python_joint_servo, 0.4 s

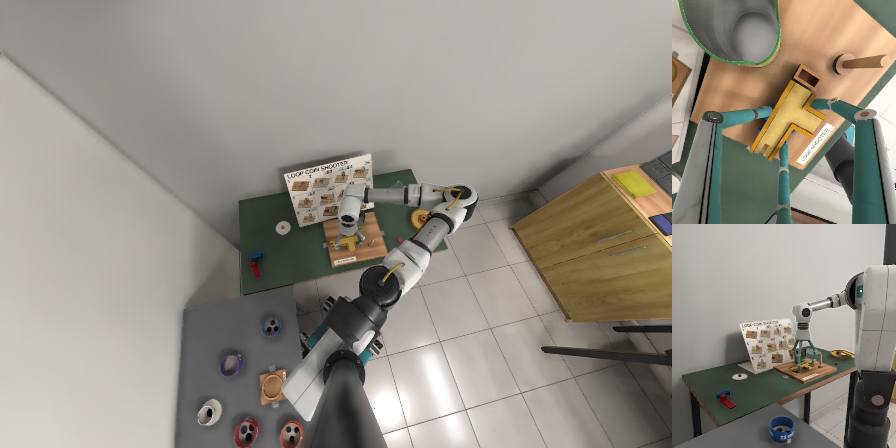R joints 86 98 -101 129 -100 77 67, 278 -382 45, -2 0 -100, -82 57 1, 72, tips 0 -27 199, 43 26 200, -44 25 200. Torso joints 344. Base. Head -48 64. Camera 51 -57 1048, 29 -32 -90, -74 -67 0
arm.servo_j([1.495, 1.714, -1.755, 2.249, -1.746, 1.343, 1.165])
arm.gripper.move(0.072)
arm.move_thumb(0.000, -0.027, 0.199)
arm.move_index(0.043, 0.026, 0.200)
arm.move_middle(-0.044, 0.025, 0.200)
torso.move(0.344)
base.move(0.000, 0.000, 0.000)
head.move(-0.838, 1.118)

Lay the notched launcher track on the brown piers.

arm.servo_j([1.493, 1.714, -1.758, 2.248, -1.749, 1.339, 1.166])
arm.gripper.move(0.088)
arm.move_thumb(0.000, -0.032, 0.199)
arm.move_index(0.051, 0.030, 0.200)
arm.move_middle(-0.052, 0.029, 0.199)
head.move(-0.836, 1.118)
